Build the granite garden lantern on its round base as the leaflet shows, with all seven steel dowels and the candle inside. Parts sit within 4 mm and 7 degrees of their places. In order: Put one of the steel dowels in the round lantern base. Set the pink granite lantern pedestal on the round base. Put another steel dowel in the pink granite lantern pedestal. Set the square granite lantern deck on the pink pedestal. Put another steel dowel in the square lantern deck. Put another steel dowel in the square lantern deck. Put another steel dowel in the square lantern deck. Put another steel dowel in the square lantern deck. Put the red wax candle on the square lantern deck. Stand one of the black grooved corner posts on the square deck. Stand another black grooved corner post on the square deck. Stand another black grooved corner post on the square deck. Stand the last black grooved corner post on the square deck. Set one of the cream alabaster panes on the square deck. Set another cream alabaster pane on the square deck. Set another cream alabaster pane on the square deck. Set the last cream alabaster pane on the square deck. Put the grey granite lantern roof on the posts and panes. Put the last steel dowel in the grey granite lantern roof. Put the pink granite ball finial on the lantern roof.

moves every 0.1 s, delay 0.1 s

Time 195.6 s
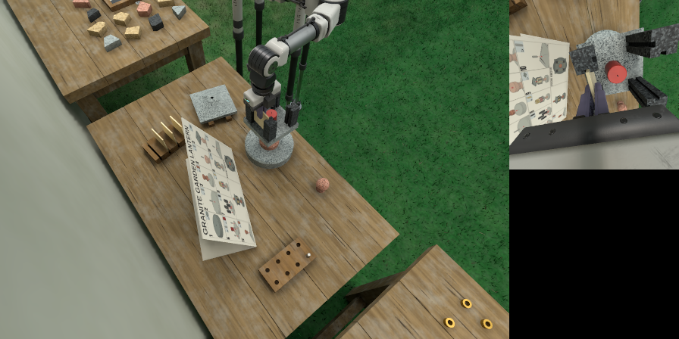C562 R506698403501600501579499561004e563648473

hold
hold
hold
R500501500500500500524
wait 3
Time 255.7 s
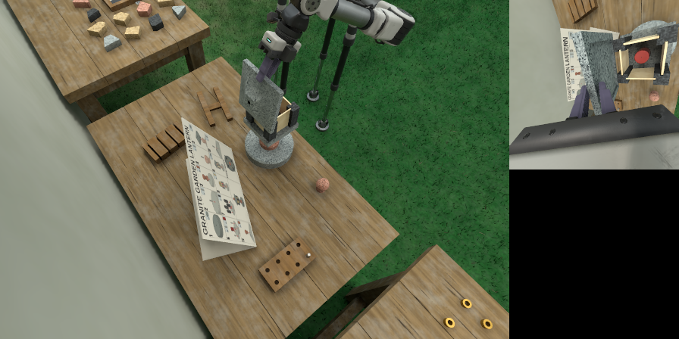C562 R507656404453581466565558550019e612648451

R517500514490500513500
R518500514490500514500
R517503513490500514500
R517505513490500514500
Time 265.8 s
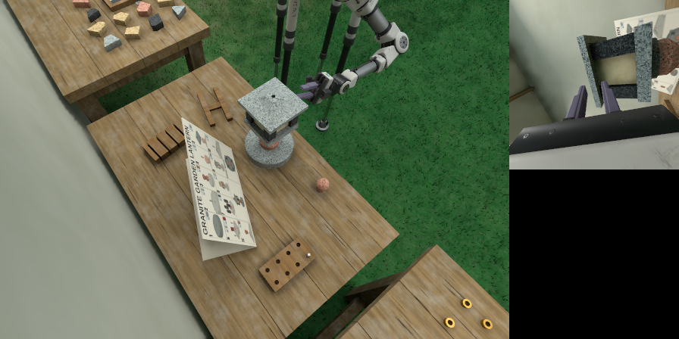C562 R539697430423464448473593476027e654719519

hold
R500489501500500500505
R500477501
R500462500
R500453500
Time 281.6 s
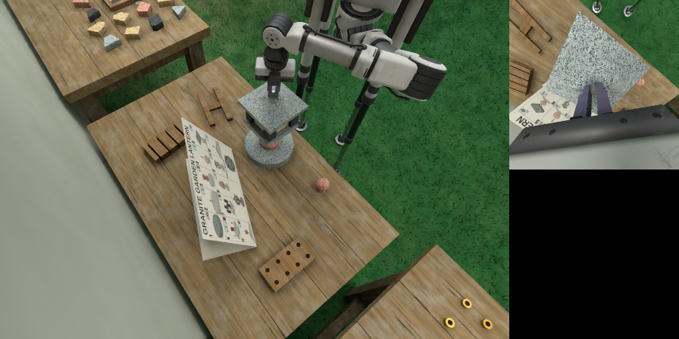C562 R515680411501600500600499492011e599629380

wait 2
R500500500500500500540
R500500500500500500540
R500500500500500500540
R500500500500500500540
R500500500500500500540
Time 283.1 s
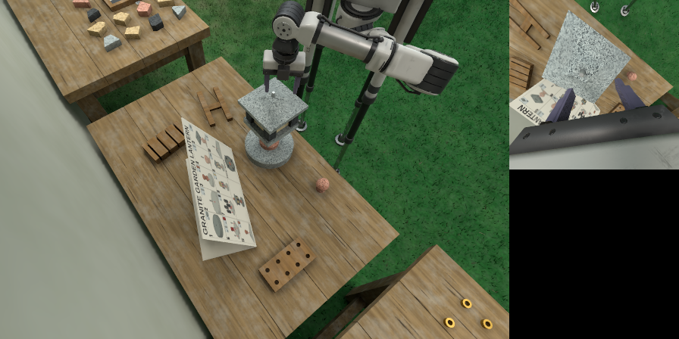C562 R524670402500600500600500492074e610629383

R537524465e543528508
R535528467e541525511
R533530468e539513517
R532533469e537513518
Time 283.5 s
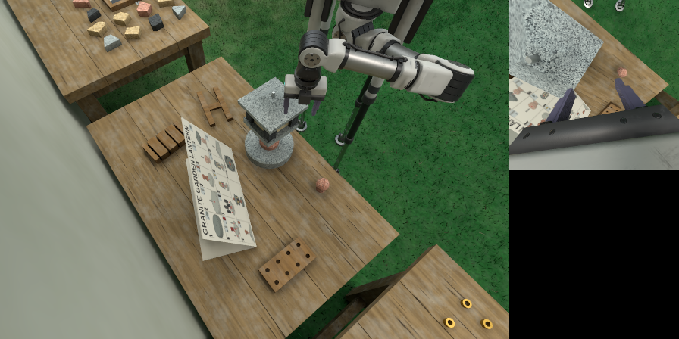C562 R538681389501600501600500492074e627639387

R531535470499500500500e533517517
R529538472e529525514
R529539473e525527513
R528539473e523526513
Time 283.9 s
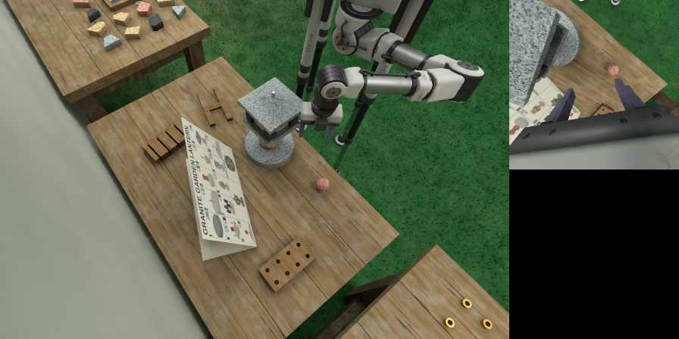C562 R550696377501600500600500491074e639648393

R527539473e522523514
R526542475e518524513
R523544478500500501500e515526512
R517548483e511526509
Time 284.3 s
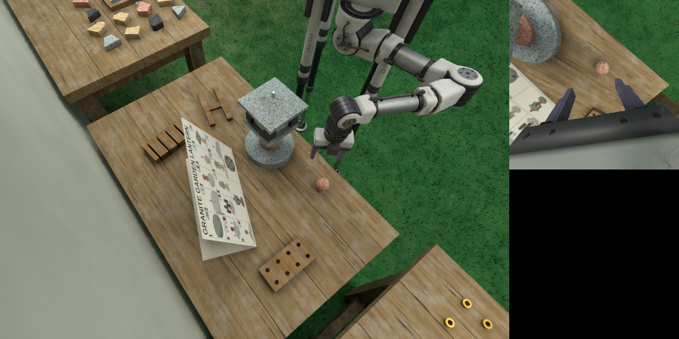C562 R560713367500600501600500491074e646658398

R512551488
R506551494e501535503
R502547498
R500536500
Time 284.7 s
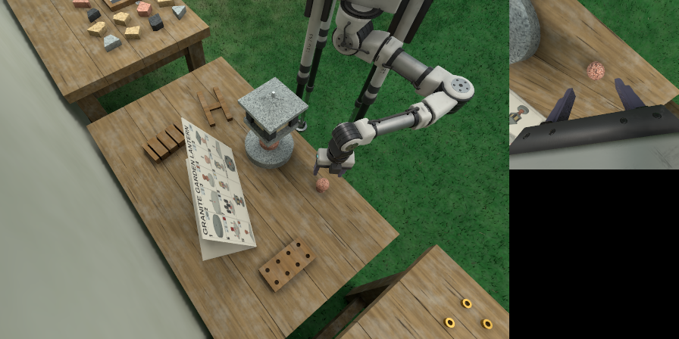C562 R563733364500600501600500491074e647670400

R500523500
R500512500
R500506500
R500503500
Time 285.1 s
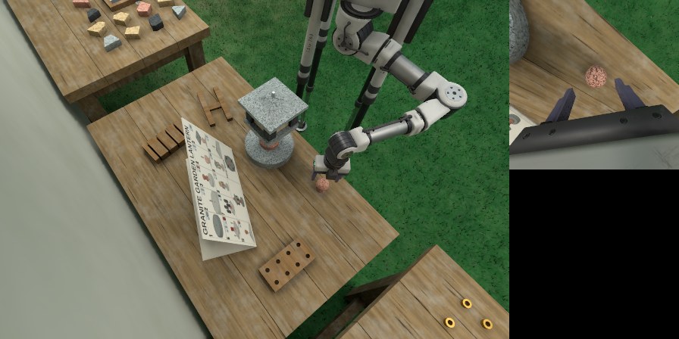C562 R563739364500600500600500491074e647674401

hold
hold
R500500500
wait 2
R501508499500500499500
R503515499500499498500
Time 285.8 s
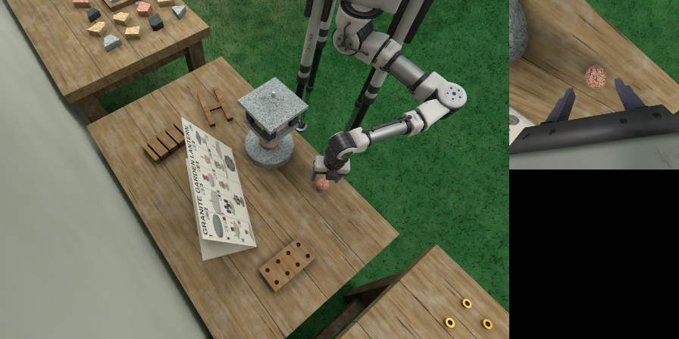C562 R564741364500600500600500491074e647674400

R503523499
R501526500
R500523500
R500516500
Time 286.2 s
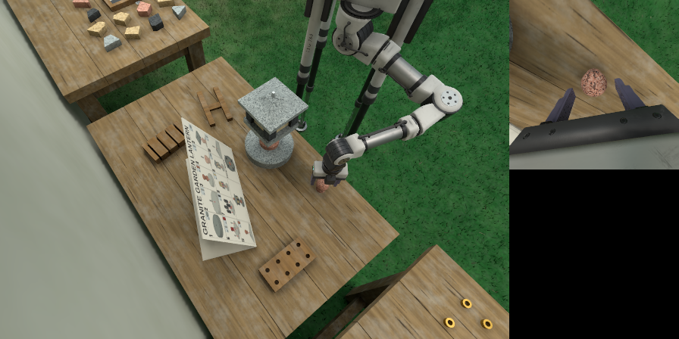C562 R564750364502600501600499492074e646679401

R500509500
R500505500
R500502500
R500501500
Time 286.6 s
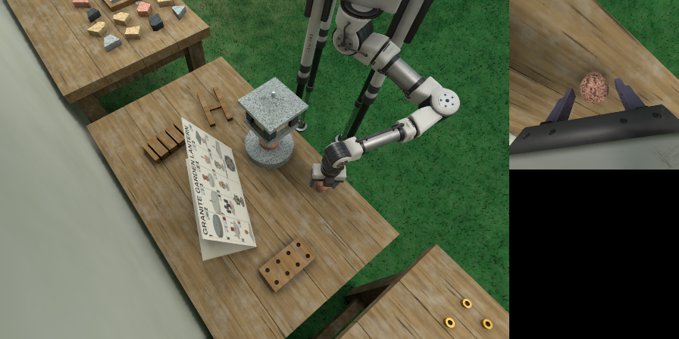C562 R564753364501600500600499492074e646680401

R500501500
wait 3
R500500500500500500460
R500500500500500500460
R500500500500500500460
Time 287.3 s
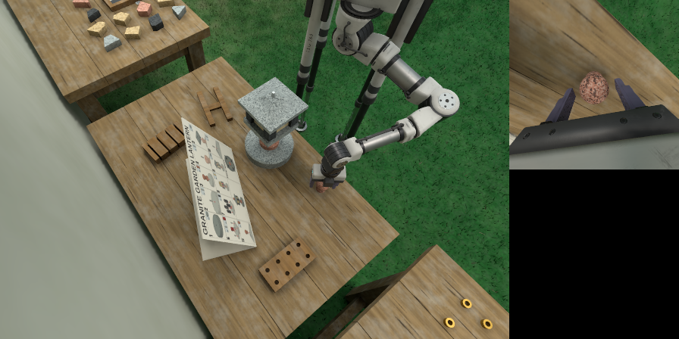C562 R564753364501600500600499492074e646681401

hold
R500500500500500500460
R500500500500500500490
R500495500500500500490
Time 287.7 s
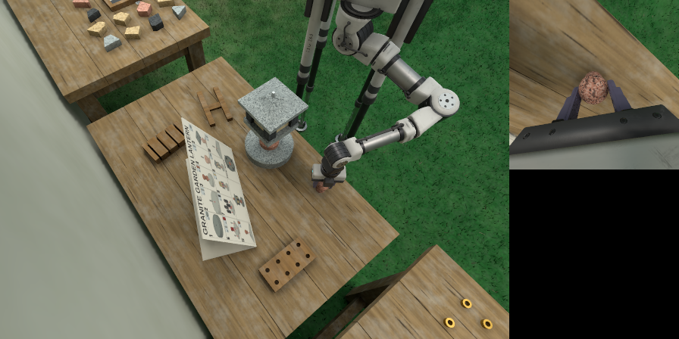C562 R564753364501600500600499492048e646681401

R500485500500500500490
R500471500e502483498
R499458502e502477497
R496450504e501474496
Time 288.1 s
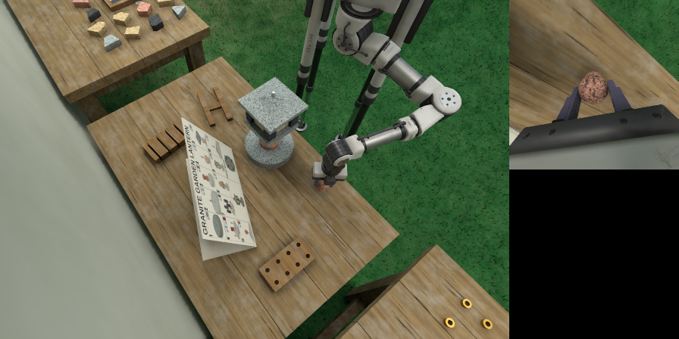C562 R564745364501600500600499492048e646675400

R492447508e499476495
R487447512e495474492
R483449516e492476490
R480451519e489476488
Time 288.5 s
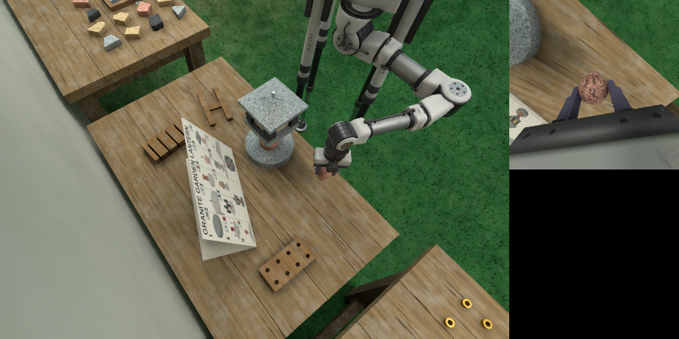C562 R560725368501600500600499492048e645665398

R479452520
R478452521
R478452521e482473487
R478452521e481470488
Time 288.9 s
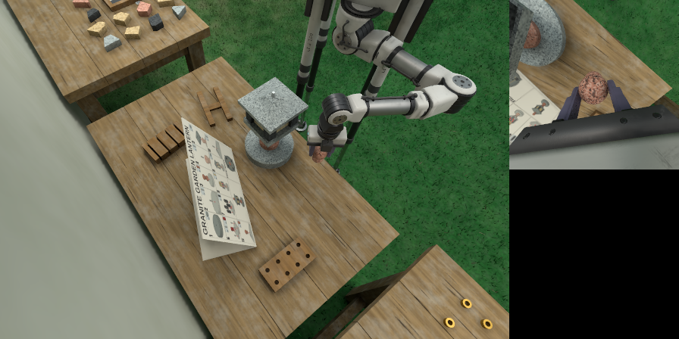C562 R552705376501600500600499492048e639655393

R478452521500501500500e480469489
R478452521e481459494
R478453521e480451499
R476454522e477455499
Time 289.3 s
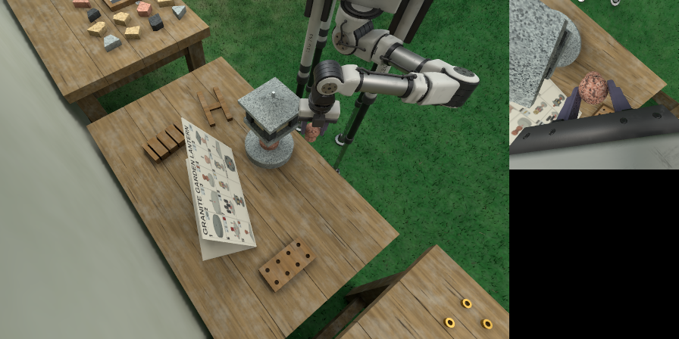C562 R543686384501600500600499492048e631639390

R474455524e474465496
R471459526e469476491
R470462528
R468465530
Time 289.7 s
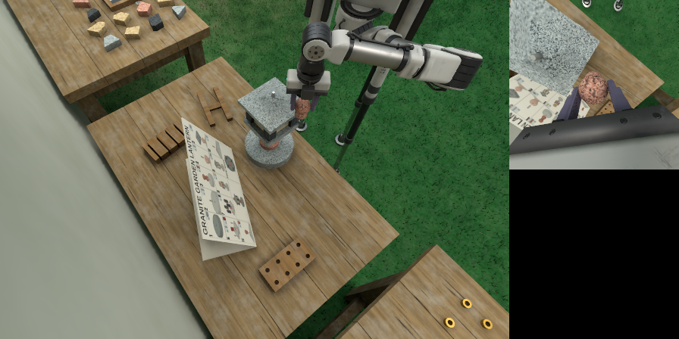C562 R533669394501600500600499492048e619627387

R466467532
R467480531500500501500
R470499529e464495491
R479514521e470513485
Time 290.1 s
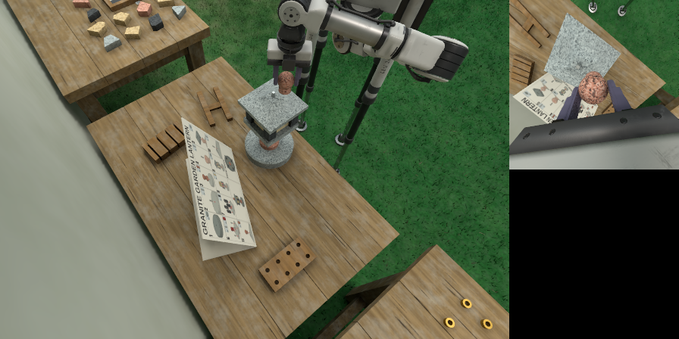C562 R520658407501600499600499492048e604620385

R488519511e481520485
R496515502
R500509500
R500504500
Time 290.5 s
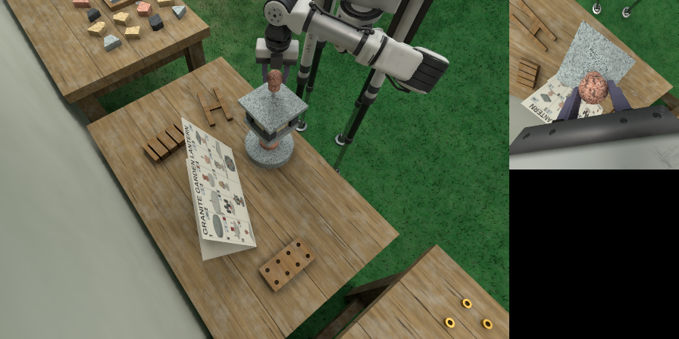C562 R515665411500600500600500492048e599625381

R500502500
hold
hold
hold
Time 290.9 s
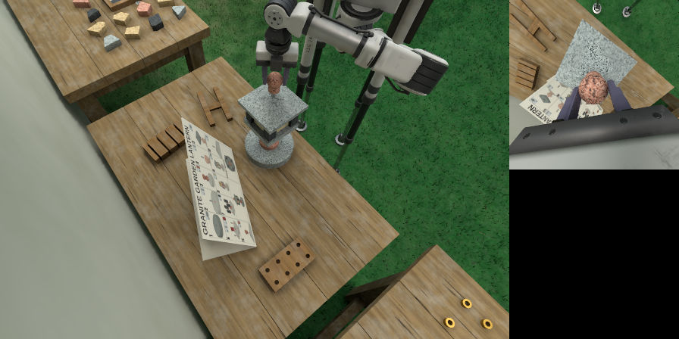C562 R515666411500600500600500492048e599626381

R500501500
R500503500
R500505500
R499505500499500500500
R499506500
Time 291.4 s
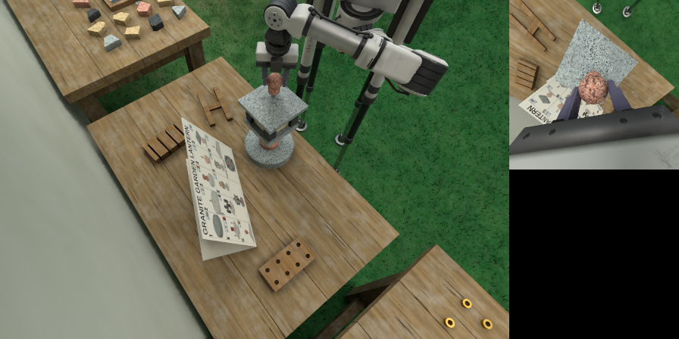C562 R515667411500600500600500492048e599627381

R500506500
R501506500
R501505500
R500505501
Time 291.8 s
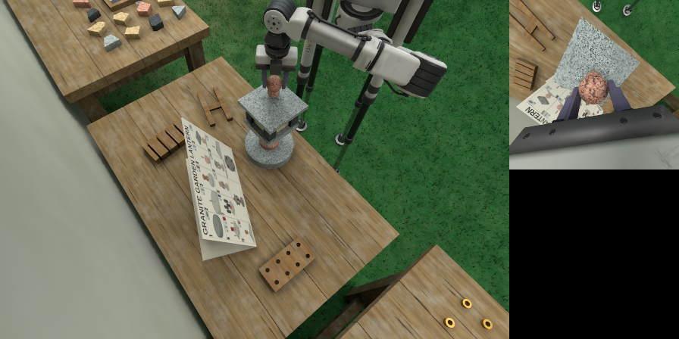C562 R515670411500600499600500492048e599628380

R499505501
R499506501
R500506500
R500505500
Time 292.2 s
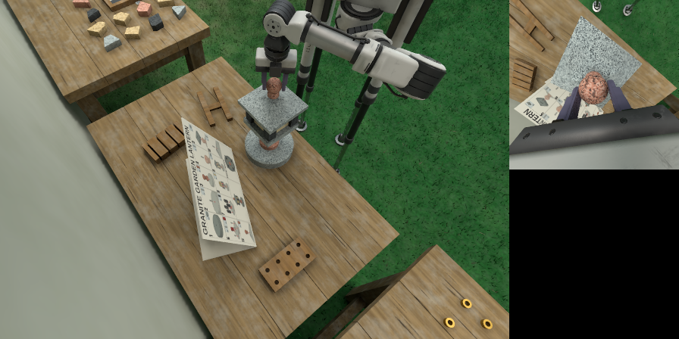C562 R515672411500600499600500492048e598629380

R500505500
R500504501e501499500
R500499500
hold
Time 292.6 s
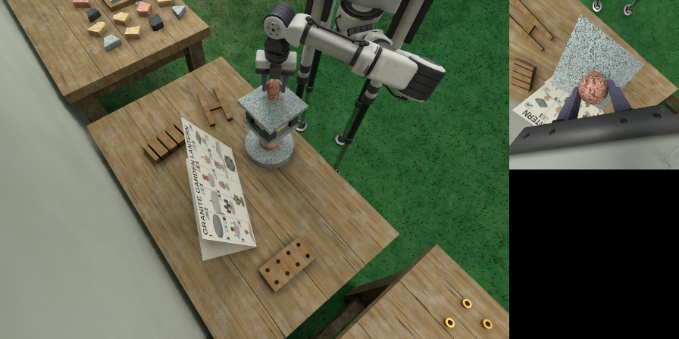C562 R515673411500600499600500492048e599629380

R500499500
hold
hold
hold
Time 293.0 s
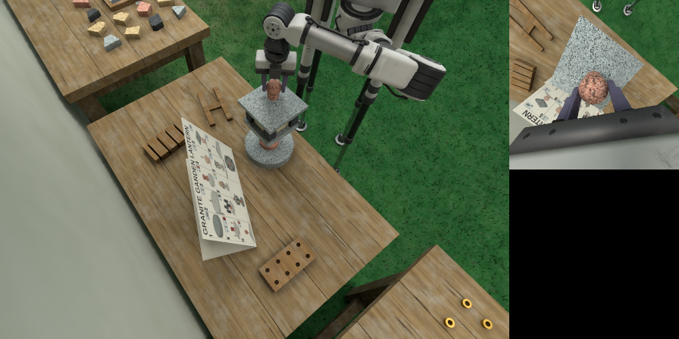C562 R515673411500600499600500492048e599629380

R500500501500500500532
R500499501
hold
hold
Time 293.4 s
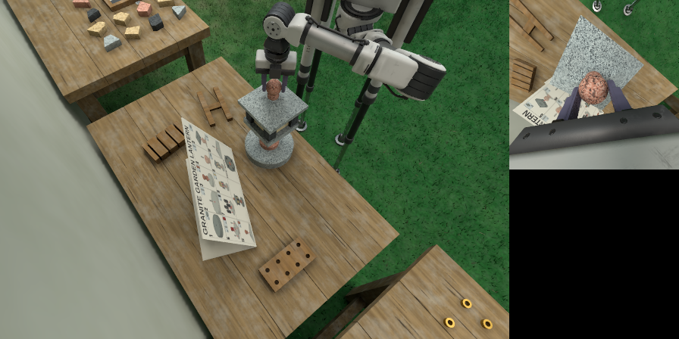C562 R515673411500600499600500492048e599629380

hold
R500498500
R500492500
R500484500
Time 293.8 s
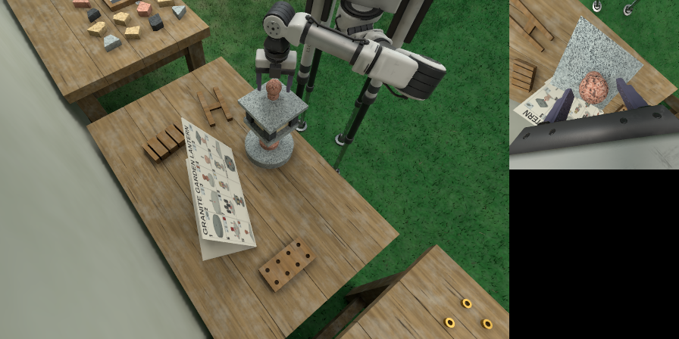C562 R515673411500600499600500492080e598628380

R500475500
R501468501
R504465503
R509465507e503484509
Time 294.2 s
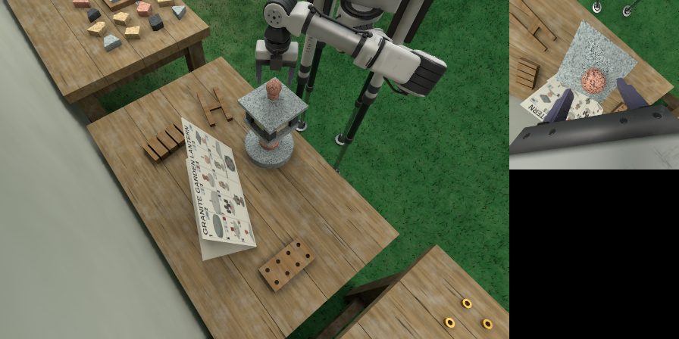C562 R515662411500600499600500492080e598624381

R515469511e509485510
R520473515e512487510
R523477517e513491508
R523480517e513492508
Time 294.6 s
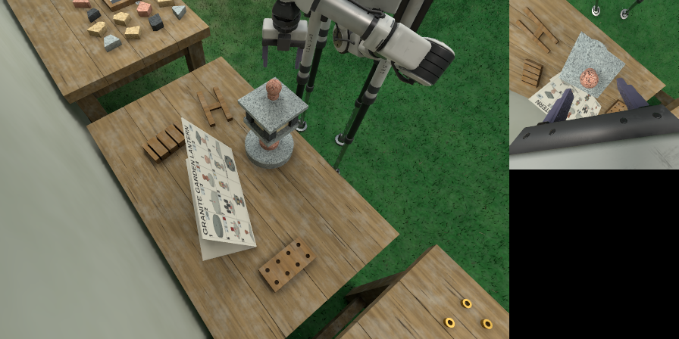C562 R521650416500600499600500492080e602619385

R518485514
R512490510
R506494505
R504497503
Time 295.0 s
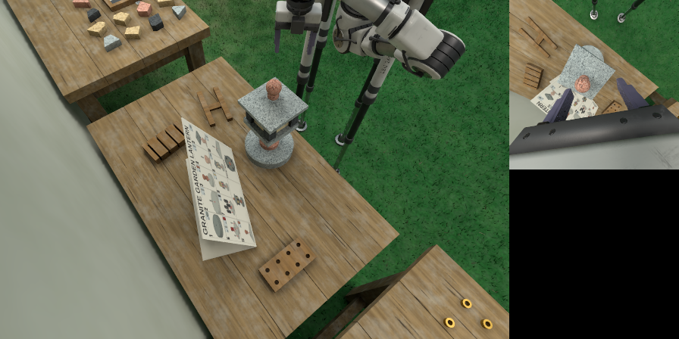C562 R528644421500600499600500492080e605618387

R502498501
R501499501
hold
hold
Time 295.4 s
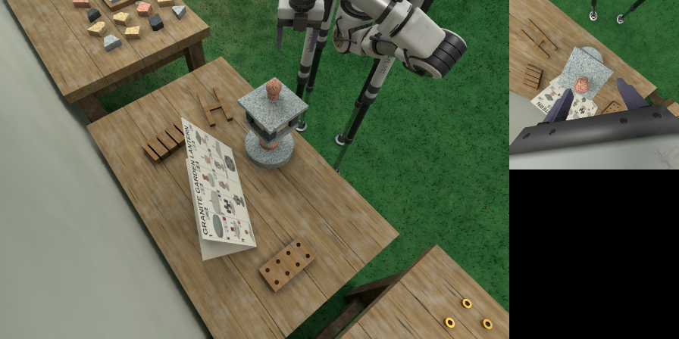C562 R529643422500600499600500492080e605618387

hold
hold
hold
hold
